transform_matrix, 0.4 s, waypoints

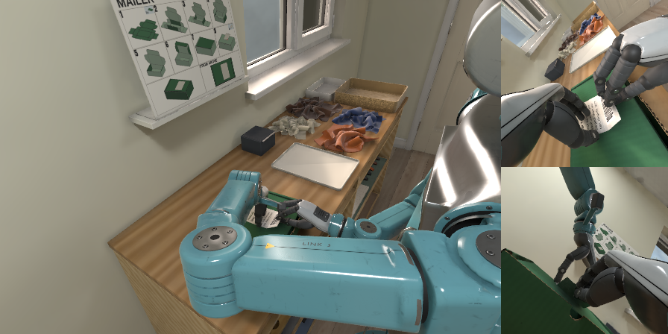R 443 6 100, 84 8 -53, 53 5 85, 0, tips 16 39 124, 21 50 125, 5 51 125. L 501 28 90, 0 3 -100, -40 92 3, 30, tips 15 -24 124, 21 -67 124, 4 -70 125. Base. Camera 167 513 686, 48 -66 -58, -83 -56 -6
right matrix: -0.096 0.527 0.844 0.443 0.995 0.051 0.081 0.006 -0.001 0.848 -0.529 0.100; gripper: 0.000; thumb: 0.016 0.039 0.124; index: 0.021 0.050 0.125; middle: 0.005 0.051 0.125
left matrix: -0.917 -0.400 0.003 0.501 -0.400 0.916 0.029 0.028 -0.015 0.026 -1.000 0.090; gripper: 0.030; thumb: 0.015 -0.024 0.124; index: 0.021 -0.067 0.124; middle: 0.004 -0.070 0.125
base: 0.000 0.000 0.000

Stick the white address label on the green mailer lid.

right matrix: -0.096 0.527 0.845 0.443 0.995 0.051 0.081 0.006 -0.001 0.848 -0.529 0.100; thumb: 0.017 0.048 0.121; index: 0.020 0.043 0.122; middle: 0.005 0.048 0.124
left matrix: -0.916 -0.400 -0.002 0.500 -0.400 0.916 0.039 0.031 -0.014 0.036 -0.999 0.075; gripper: 0.031; index: 0.022 -0.072 0.127; middle: 0.004 -0.070 0.126
